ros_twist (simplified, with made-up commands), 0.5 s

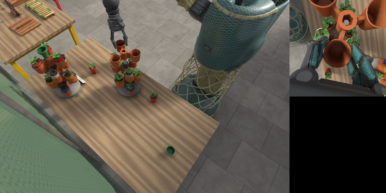R 672 -326 393, 11 31 -94, 95 -30 1, 58. Base. Camera 1063 400 1129, -32 -39 -86, -78 63 0

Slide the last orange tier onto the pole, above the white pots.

twist: {linear: {x: 0.002, y: 0.001, z: -0.089}, angular: {x: 0.00, y: 0.00, z: 0.00}}
gripper: {position: 0.048}
cmd_vel: {linear: {x: 0.000, y: 0.000}, angular: {z: 0.000}}
